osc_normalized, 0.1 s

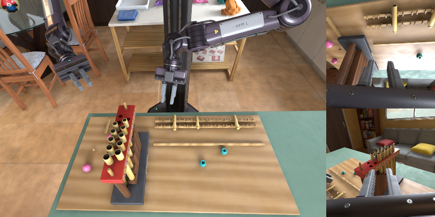R 528 -115 288, 50 85 -17, 86 -50 0, 20. L 406 132 174, 55 3 -84, -11 99 -4, 25. Base. Camera 831 310 662, -59 -28 -76, -37 93 -5

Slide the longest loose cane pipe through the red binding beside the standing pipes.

[0.000, 0.000, 0.000, 0.000, 0.000, 0.000, 0.63, -0.080, 0.021, -0.141, 0.014, 0.029, 0.101, 0.55, 0.000, 0.000, 0.000]
